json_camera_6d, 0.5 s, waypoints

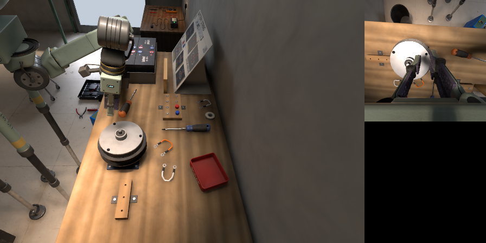R -231 -44 642, -28 67 68, -11 -73 67, 20. Camera 636, 7 -68 -73
{"arm": {"position": [-0.231, -0.044, 0.642], "rotation": [-0.954, -0.109, -0.281, -0.115, -0.730, 0.674], "gripper": 0.020}}

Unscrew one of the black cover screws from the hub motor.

{"arm": {"position": [-0.234, -0.032, 0.656], "rotation": [-0.605, -0.638, 0.476, 0.790, -0.410, 0.456], "gripper": 0.020}}
